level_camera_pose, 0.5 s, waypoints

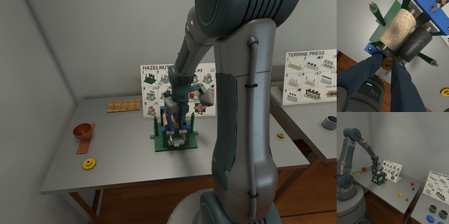R 36 559 536, 0 100 0, 88 0 47, 27. Base. Camera 713, -1 67 74, 100 2 0
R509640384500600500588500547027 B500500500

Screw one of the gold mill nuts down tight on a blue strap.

R509640384500600500590500544038
